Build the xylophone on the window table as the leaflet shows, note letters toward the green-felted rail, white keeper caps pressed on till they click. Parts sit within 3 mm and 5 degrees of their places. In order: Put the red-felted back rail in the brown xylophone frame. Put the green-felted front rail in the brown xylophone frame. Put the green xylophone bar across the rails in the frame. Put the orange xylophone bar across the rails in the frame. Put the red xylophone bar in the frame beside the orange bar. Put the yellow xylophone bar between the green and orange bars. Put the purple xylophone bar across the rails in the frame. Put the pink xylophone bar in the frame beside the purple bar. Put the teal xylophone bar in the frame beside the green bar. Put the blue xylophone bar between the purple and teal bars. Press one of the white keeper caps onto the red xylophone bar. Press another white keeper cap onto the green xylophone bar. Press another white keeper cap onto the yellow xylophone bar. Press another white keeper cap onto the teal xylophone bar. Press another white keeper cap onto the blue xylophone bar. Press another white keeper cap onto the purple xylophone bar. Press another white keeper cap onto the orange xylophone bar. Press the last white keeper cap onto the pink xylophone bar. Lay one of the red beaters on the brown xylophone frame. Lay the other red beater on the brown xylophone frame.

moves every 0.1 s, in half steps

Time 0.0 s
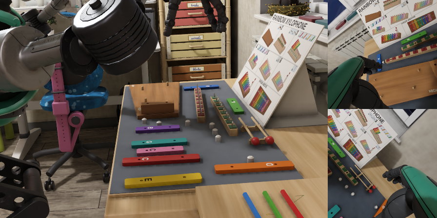C518 R515532487500600500594500534096t515488623i521606624m504606625r487607622l472604602e483522403 L472546582499600500406499465096t515512623i521394624m504394625r488393622l472396602e389539616

hold
hold
Li501500500r500511501l500502501
Li502500500m501500500r500542494l502524507
Li502500500m502500500r502563467l506554496
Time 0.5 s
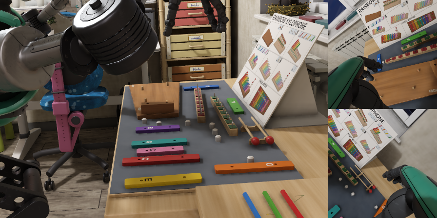C518 R515532487500600500594500534096t515488623i521606624m504606625r487607622l472604602e483522403 L472546582499600500406499465096t515512623i523395624m505394625r487425619l473413608e389539616

Lr503549448l507560468
Lr502521458l504536455
Ll501510466
Ll500500487
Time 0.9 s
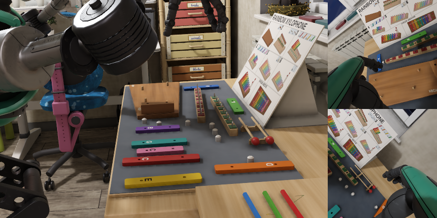C518 R515532487500600500594500534096t515488623i521606624m504606625r487607622l472604602e483522403 L472546582499600500406499465096t515512623i523394624m506394625r490461570l478462564e389539616

Lr500500498
Lr500500498l501500498
Ri501500500r500489501l500498501 Lr500500498
Ri502500500m501500500r500458494l502476507 Lr500500498
Rm502500500r502437467l506446496 Ll500499499
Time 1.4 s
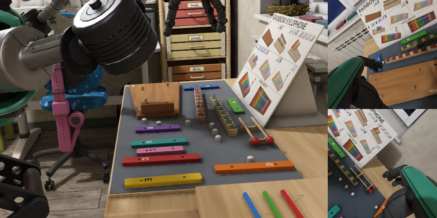C518 R515532487500600500594500534096t515488623i522605624m504606625r487588622l472597606e483522403 L472546582499600500406499465096t515512623i523394624m506394625r490461568l479462561e389539616

Rm502500500r503451448l507440468
Ri501500500r502479458l505464455 Lr500499499l500499499
Rl501490466
hold
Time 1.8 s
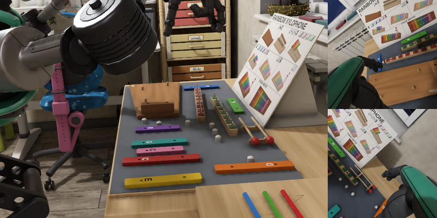C518 R515532487500600500594500534096t515488623i523605624m506606625r490539572l479538569e483522403 L472546582499600500406499465096t515512623i523394624m506394625r490460567l479461560e389539616

Rr500500498l500502495
Rr500500498l500501497 B501500495
Rr500500498l501500498 B502499481
Rr500500498 B504497463
